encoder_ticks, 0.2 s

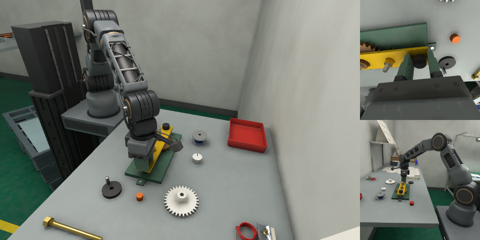R joints 43 33 87 0 60 133, 430 -348 60, -1 0 -100, 7 -100 0, 34. Torso joints 479. Base. Camera 621 -750 482, -19 83 -53, 97 25 5
2540,2423,3041,2046,2733,3562,34,479,0,0,2048

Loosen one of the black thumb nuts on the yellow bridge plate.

2541,2422,3044,2047,2729,3861,34,479,0,0,2048
